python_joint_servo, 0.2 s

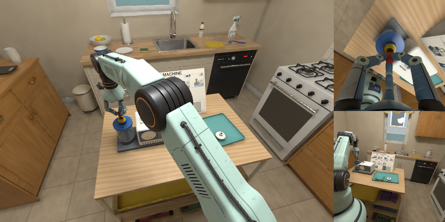R joints -19 47 48 -2 81 102, 617 208 224, 0 0 -100, 12 -99 0, 13, tips 0 -14 146, 13 7 146, -13 7 146. Torso joints 305. Base. Camera 48 180 704, 69 -27 -67, -36 -93 0
arm.servo_j([-0.327, 0.813, 0.830, -0.030, 1.406, 1.778])
arm.gripper.move(0.013)
arm.move_thumb(0.000, -0.014, 0.146)
arm.move_index(0.013, 0.007, 0.146)
arm.move_middle(-0.013, 0.007, 0.146)
torso.move(0.305)
base.move(0.000, 0.000, 0.000)

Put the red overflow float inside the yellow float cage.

arm.servo_j([-0.330, 0.832, 0.814, -0.041, 1.412, 1.782])
arm.gripper.move(0.000)
arm.move_thumb(0.000, -0.003, 0.140)
arm.move_index(-0.002, 0.000, 0.137)
arm.move_middle(0.001, -0.002, 0.137)
